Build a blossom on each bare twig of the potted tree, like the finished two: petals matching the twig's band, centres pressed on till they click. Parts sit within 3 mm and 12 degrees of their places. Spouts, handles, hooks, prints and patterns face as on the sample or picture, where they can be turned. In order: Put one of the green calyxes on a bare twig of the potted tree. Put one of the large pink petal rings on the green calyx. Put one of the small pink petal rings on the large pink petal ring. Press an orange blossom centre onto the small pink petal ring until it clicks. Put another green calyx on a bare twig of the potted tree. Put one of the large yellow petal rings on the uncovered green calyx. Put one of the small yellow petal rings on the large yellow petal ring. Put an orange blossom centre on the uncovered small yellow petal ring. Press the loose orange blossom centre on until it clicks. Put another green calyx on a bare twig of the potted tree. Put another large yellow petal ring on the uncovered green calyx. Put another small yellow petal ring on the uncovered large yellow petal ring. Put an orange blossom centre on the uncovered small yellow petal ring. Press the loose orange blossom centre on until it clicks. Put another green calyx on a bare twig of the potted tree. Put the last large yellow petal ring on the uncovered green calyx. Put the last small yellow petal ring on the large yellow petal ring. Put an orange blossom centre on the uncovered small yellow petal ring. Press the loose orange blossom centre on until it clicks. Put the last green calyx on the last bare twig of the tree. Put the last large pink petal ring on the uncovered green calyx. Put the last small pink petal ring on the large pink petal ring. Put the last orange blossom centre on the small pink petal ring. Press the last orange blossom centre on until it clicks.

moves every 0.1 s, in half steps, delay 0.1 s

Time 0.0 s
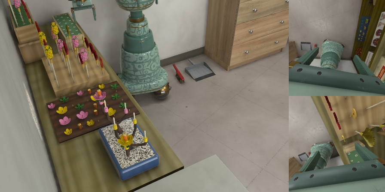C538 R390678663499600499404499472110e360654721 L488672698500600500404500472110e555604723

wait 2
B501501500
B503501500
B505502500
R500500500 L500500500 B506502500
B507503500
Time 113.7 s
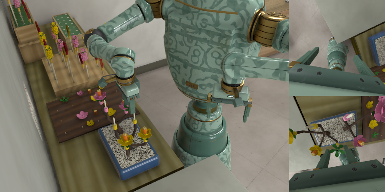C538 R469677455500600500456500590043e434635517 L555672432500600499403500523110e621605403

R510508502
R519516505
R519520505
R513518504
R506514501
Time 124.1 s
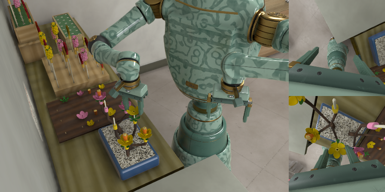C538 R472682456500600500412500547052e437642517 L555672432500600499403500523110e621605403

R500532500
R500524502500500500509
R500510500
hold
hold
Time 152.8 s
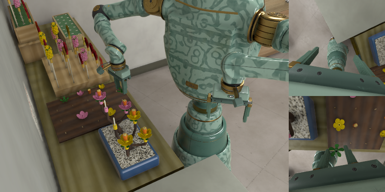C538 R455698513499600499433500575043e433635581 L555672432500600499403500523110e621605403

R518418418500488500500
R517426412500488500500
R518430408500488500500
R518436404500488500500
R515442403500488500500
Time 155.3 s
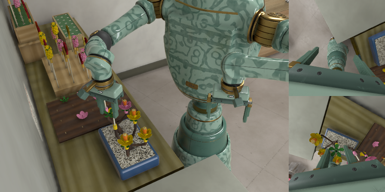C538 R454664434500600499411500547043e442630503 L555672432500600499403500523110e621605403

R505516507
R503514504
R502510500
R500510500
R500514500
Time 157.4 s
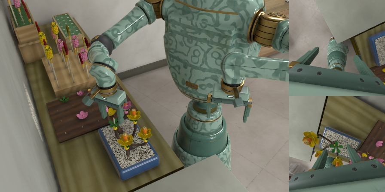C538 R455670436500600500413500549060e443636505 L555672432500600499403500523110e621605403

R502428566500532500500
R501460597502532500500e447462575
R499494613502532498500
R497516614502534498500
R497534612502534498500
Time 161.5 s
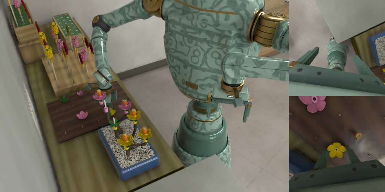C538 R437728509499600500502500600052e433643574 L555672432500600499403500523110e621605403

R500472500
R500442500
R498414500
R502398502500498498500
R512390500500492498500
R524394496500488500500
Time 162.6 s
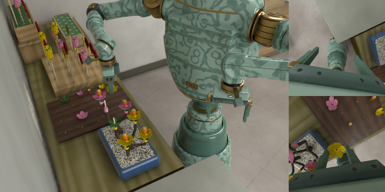C538 R447687503499600500490500599052e428630573 L555672432500600499403500523110e621605403

R538430421500486498500
R535436414500486500500
R533442410502484500500
R528448407500486500500
R523452401500486500500e514480391
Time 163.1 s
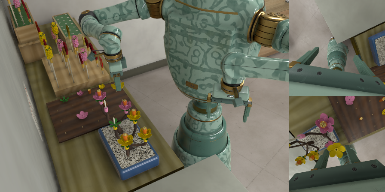C538 R456670483500600500477500597052e424627546 L555672432500600499403501523110e621605403

R517460400500486500500
R510466395498486500500
R502476392498486500500
R491486392498486500500e540502415
R477498400498488500500e543516425
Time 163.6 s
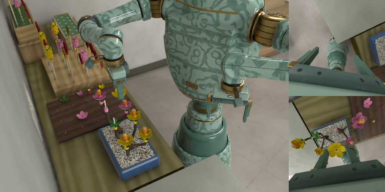C538 R460660456500600501465499594052e430622519 L555672432500600499403500523110e621605403

R467510414498488500500
R462518437498490500500
R465518459496494501500
R477512481
R489506496
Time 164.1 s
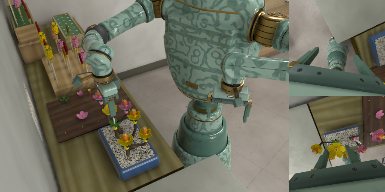C538 R453661436500600501457500590052e440625505 L555672432500600499403500523110e621605403

hold
hold
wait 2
R500500502
R500502502
hold
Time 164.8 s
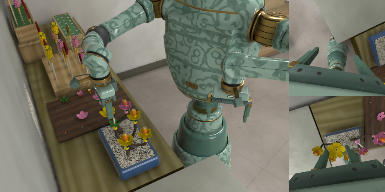C538 R451662436500600499456500590052e440626505 L555672432500600499403500523110e621605403

R500500502
hold
hold
R513504504
R523510507
R523512505
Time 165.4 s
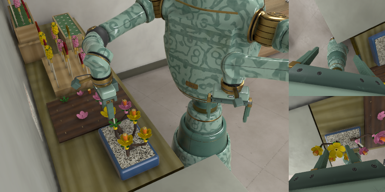C538 R453663436500600499457500590052e440626505 L555672432500600499403500523110e621605403

R514512502
R506510501
R502510502
R500510502
R500512502
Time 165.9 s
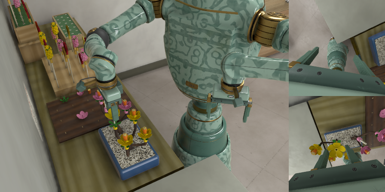C538 R456666437500600499457500590052e440628505 L555672432500600499403500523110e621605403

R500522500
R500532500e508530501
R500532502
R500524502500500500509
hold
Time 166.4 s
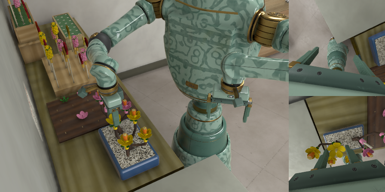C538 R455673437500600500456500590052e441633506 L555672432500600499403500523110e621605403

hold
hold
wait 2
R500472500500498500500
R501442504500496500500
R495416519500492500500
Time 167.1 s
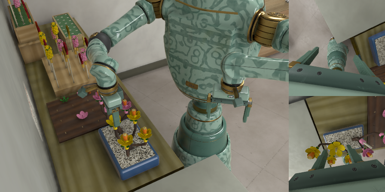C538 R455670437500600500456500590061e441633506 L555672432500600499403500523110e621605403

R490410540500490500481
R480428570500490500500e457452551
R474456593502490500500e453476576
R470488606502488500500
R468508610502488500500
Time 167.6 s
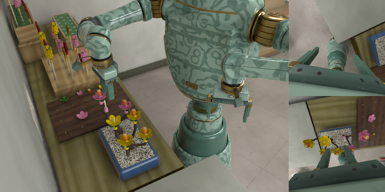C538 R451653452499600499448500585042e432621515 L555672432500600500403500523110e621605403

R471526612502488498500
R470534610502488498500e479530611
R472540606502488500500e488534609
R471544604502488500500e497532610
R471548604502488500500
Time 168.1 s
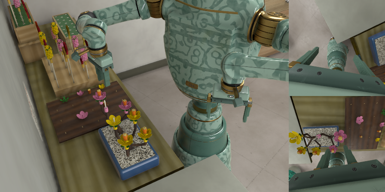C538 R444661479500600499439501579042e425626543 L555672432500600500403500523110e621605403

R473552601502488500500
R473554599502490500500
R475556599502490500500
R474556597500488500500
R474558595500488500500
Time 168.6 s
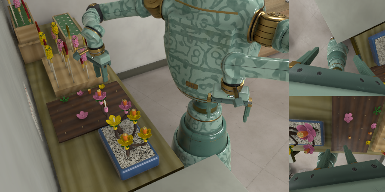C538 R436675505500600500431500573042e428629573 L555672432500600500403500523110e621605403

R474560595500488500500
R476562593500488500500
R476564591500488500500
R475564589500490500500
R475566589500490500500
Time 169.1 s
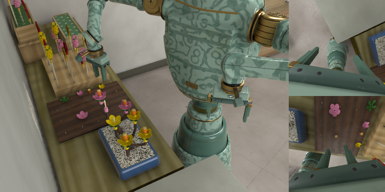C538 R429691529500600500424500565042e436611595 L555672432500600499403500523110e621605403

R477566589498488500500
R477568587498488500500
R478570582500488500500
R479570576500490500500
R482566568500490500500
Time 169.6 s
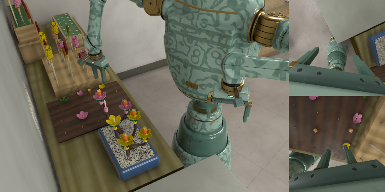C538 R423709551500600500417500556042e439602598 L555672432500600499403500523110e621605403

R486556555500492502500
R490542538500494502500
R495522519
R499506506
hold
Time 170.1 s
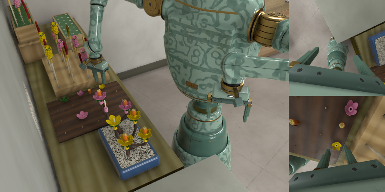C538 R420720562500600500415500552042e439606598 L555672432500600499403500523110e621605403

hold
hold
hold
R500500498
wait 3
R500516500
R500534500500498500500
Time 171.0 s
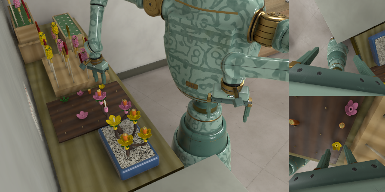C538 R420720562500600500415500552042e439606598 L555672432500600499403500523110e621605403

R502540500
R500532500
R502518502
R500506502
hold
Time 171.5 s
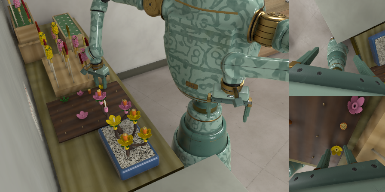C538 R420728562500600500414500551042e437613597 L555672432500600499403500523110e621605403

R500500500500500500497
hold
R500498500500500500497
hold
R500498500500500500497
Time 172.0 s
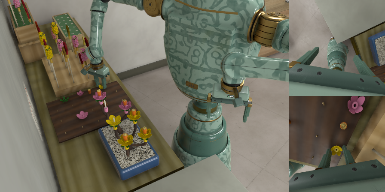C538 R420728562500600500414500551036e437613597 L555672432500600499403500523110e621605403

R502500500
R502500500500500500497
hold
R500500500
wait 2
R500474500
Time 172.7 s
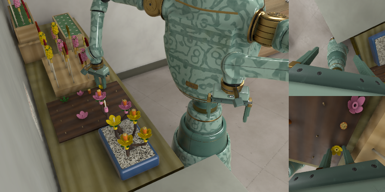C538 R420728562500600500414500551033e437613597 L555672432500600499403500523110e621605403

R501444496
R510422476
R521414454500498500500
R529416437
R533422428
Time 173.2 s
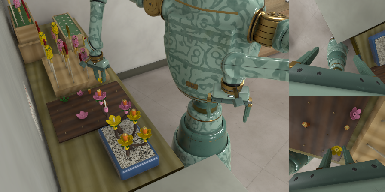C538 R423712555499600500414499551033e439603598 L555672432500600499403500523110e621605403

R536430422
R536432418500498498500
R538434415
R537438413
R537440411
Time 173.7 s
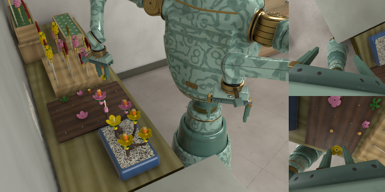C538 R432694535500600500413500550033e439602598 L555672432500600499403500523110e621605403

R537442409500498500500
R537444409e471610444
R536446407e469606420
R536448403
R536450403500498500500
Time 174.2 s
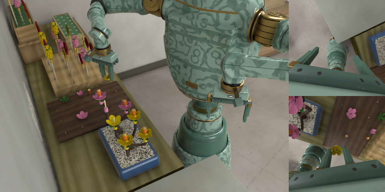C538 R442679512500600500413500549033e432625586 L555672432500600499403500523110e621605403

R536452403
R533452402500498500500
R533454402
R531456402
R529460402
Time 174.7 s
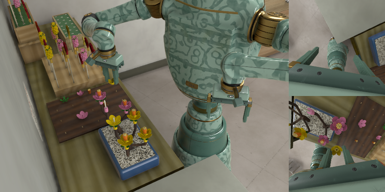C538 R451667486500600500413500548033e426633554 L555672432500600499403501523110e621605403

R529464398500498500500
R527468397
R522472395498498500500
R516480392
R510488393
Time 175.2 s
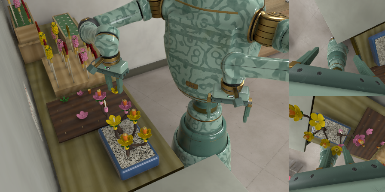C538 R457659460500600501412499547033e429626525 L555672432500600499403501523110e621605403

R501502399
R490514406
R483522430498498498500e541528449
R481526454
R486518478
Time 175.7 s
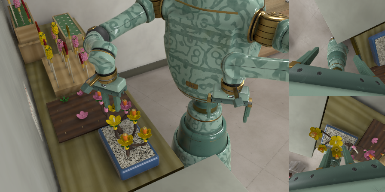C538 R456660437501600501412500547033e440626504 L555672432500600499403500523110e621605403

hold
hold
R498502502
R498504502498500500500
R503510506
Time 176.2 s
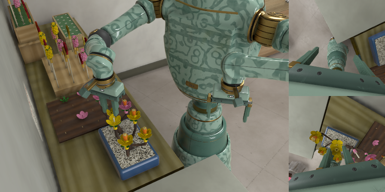C538 R455662435500600500411500547033e442628503 L555672432500600499403500523110e621605403

R507516509
R507518509
R503516504
R500514502
R500512500
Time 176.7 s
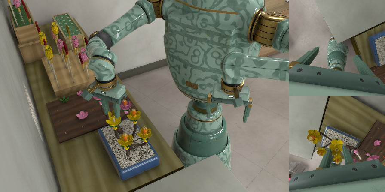C538 R455666436500600500411500547033e442631504 L555672432500600499403500523110e621605403

R500516500
R500520500
R500520502
R500516502500500500509
hold
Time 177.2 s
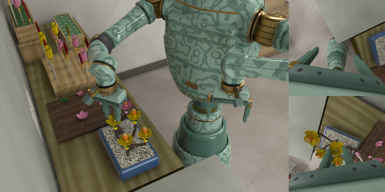C538 R455671436500600500411500546033e442635505 L555672432500600499403500523110e621605403

hold
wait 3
R501474504
R498448512e486466502
R488434538500502500500e467456525
R478438568500502500484e452456554
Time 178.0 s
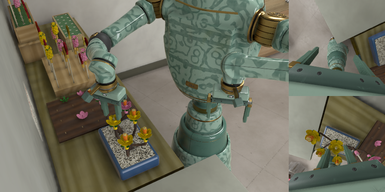C538 R455666437500600500411500546042e441632505 L555672432500600499403500523110e621605403

R472454591e445464575
R469472602502502500500e446466593
R470488606e453472600
R470498606 L500498500
R470512608
